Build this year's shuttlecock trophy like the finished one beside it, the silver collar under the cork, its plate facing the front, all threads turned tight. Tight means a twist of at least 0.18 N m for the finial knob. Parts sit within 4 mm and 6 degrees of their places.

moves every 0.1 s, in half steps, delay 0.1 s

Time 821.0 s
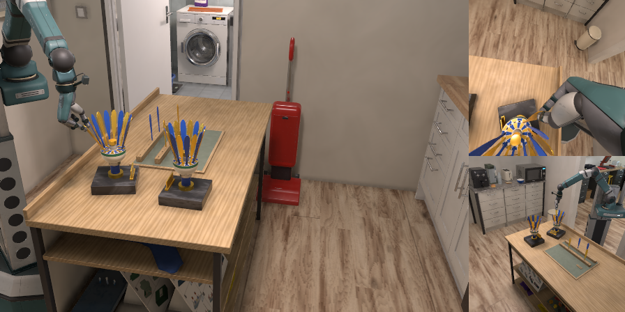C526 R378649607547580537444560443000t515538624i517550625m507545563e317550667

R525500526500494500500
R517506520500496500500
R508506511
R504502504500498500500
hold
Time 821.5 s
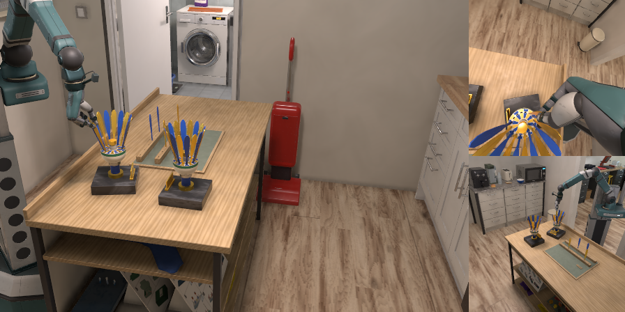C526 R383650612546580539446560440000t515537624i517550625m507545563e319550669

R500500500
Rt501507498i500497499
Rt500502500i500499500
Rt500499500i500501500
Rt500497500i499503501
Rt500495500i499505501
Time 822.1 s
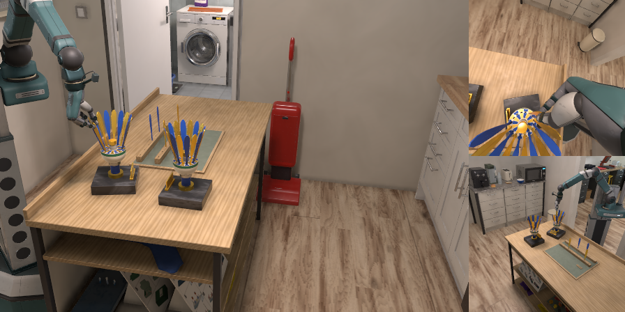C526 R383650612545580539447560440000t515535625i517551626m507545563e319550669

Rt500491500i498513500m500499505
Rt500495500i499509500m500498507
Rt500501500i499506499m500499507
hold
Rm500501504
